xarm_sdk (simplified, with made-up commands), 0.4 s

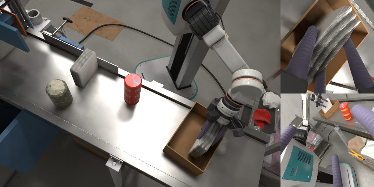R 450 -57 1309, -14 96 -24, 95 20 25, 116. L 273 714 1052, 41 29 -87, 90 2 43, 55. Camera 635 855 1803, -21 -44 -87, -95 32 7
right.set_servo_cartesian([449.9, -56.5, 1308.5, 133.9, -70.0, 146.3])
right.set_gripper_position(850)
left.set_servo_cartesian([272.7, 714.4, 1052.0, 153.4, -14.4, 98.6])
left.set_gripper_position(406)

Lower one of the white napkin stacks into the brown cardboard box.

right.set_servo_cartesian([450.0, -56.7, 1308.4, 133.6, -70.0, 146.6])
left.set_servo_cartesian([271.9, 713.9, 1040.1, 153.5, -14.3, 98.5])
left.set_gripper_position(361)
